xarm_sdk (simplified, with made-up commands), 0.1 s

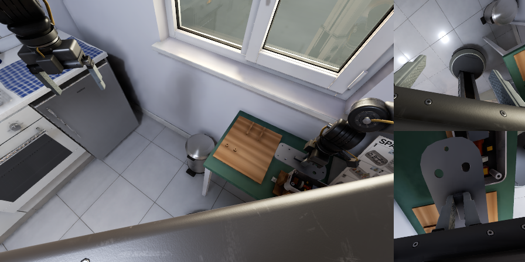R 298 -495 176, 0 0 -100, -72 70 0, 15. L 531 252 482, 0 0 -100, 0 -100 0, 110. Base. Camera 119 -14 800, 54 -10 -84, -18 -98 0
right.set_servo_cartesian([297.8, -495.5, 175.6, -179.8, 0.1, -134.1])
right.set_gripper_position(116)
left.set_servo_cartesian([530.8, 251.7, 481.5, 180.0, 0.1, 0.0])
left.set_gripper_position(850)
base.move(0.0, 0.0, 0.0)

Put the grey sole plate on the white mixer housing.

right.set_servo_cartesian([231.5, -516.0, 176.1, -180.1, 0.1, -134.1])
right.set_gripper_position(58)
left.set_servo_cartesian([531.1, 252.5, 481.2, 180.0, 0.0, 0.0])
base.move(0.0, -0.1, 0.0)
